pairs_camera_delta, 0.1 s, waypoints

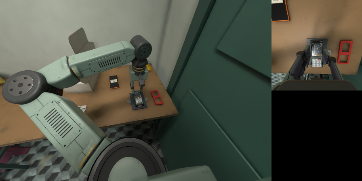R 9 -12 538, -4 62 78, 98 -12 14, 41. Base. Camera 470, 0 -67 -74

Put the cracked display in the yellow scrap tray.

position x=+0 y=+12 z=+13 rotation rx=-0.6 ry=+0.0 rz=+0.0 | base forward=+0 left=+0 turn_left=+0.0
